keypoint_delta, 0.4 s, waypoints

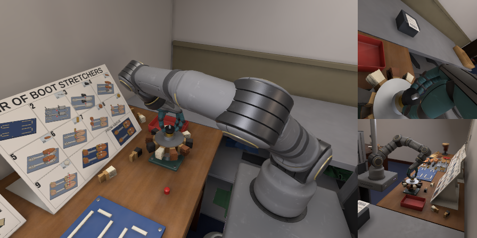R -8 356 514, 0 100 0, 94 0 35, 29, tips 13 18 105, 20 59 106, 6 59 106. Base. Camera 486, 3 53 85, 100 -6 0

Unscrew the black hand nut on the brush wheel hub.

R500500501527500490472499507t501517496i499490498m499492497 B500500500
